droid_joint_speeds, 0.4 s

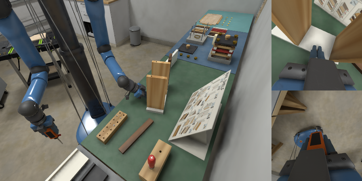R joints 8 -8 104 0 -96 0, 379 -260 845, 0 0 -100, -14 -99 0, 46. L joints 2 -14 94 -47 -63 77, 410 374 840, 33 67 -67, 90 -44 0, 6. Torso joints 772. Base. Camera 983 43 1557, -66 27 -70, 43 90 -7

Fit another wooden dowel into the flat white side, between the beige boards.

[0.02, -0.02, 0.02, 0.00, 0.00, -0.01, 0.61, -0.03, -0.04, 0.10, -0.03, -0.05, 0.01, 0.79, 0.000, 0.000, 0.000, 0.000]
